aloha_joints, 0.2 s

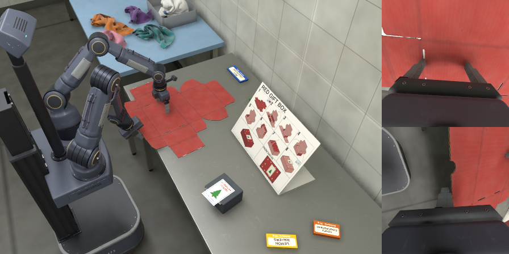R joints -37 39 -5 137 -103 27 41, 354 -65 772, 42 0 -91, 91 0 42, 0. L joints -21 54 -7 79 -17 55 28, 542 59 795, 0 0 -100, 0 -100 0, 100. Torso joints 424. Base. Camera -4 -1283 2127, 32 61 -72, 87 -50 -3
[-0.370, 0.937, -0.115, 1.370, -0.298, 0.961, 0.488, 0.91, -0.648, 0.676, -0.085, 2.383, -1.804, 0.475, 0.717, 0.00, 0.424, 0.000, 0.000, 0.000]

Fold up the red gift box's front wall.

[-0.363, 0.951, -0.115, 1.376, -0.298, 0.945, 0.486, 0.91, -0.682, 0.564, -0.102, 2.363, -1.545, 0.461, 0.433, 0.00, 0.422, 0.000, 0.000, -0.001]
